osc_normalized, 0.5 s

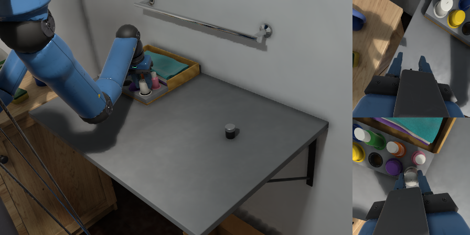R 566 25 65, 23 12 -97, 44 -90 0, 34. L 410 290 92, 36 8 -93, 22 -98 0, 46. Base. Camera -323 -1035 846, 57 59 -57, 65 -75 -12

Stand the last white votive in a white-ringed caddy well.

[0.000, -0.005, -0.042, 0.000, 0.000, 0.000, 0.38, 0.000, 0.000, 0.000, 0.000, 0.000, 0.000, 0.03, 0.000, 0.000, 0.000]
